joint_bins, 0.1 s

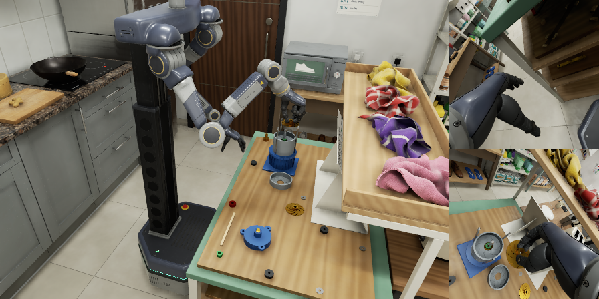R joints 14 44 -40 100 29 -94 7, 516 -48 1077, 1 -2 -100, 85 52 0, 13, tips 15 31 124, 24 59 126, 7 60 125, -10 42 58, -22 41 52. L joints 2 -39 12 80 36 -5 -27, 191 289 669, 0 0 -100, -96 -29 0, 96, tips 15 12 123, 21 -106 124, 4 -106 125, -13 -107 122, -28 -104 102. Torso joints 685. Base. Camera 614 -1227 1655, -25 81 -53, 95 31 2

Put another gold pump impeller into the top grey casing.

121 127 125 127 124 130 133 0 128 128 128 128 128 128 128 128 128 128 128 128 128 128 128 128 128 128 128 128 128 128 255 128 128 128 128 128 128 128 128 128 128 128 128 128 128 128 128 128 128 128
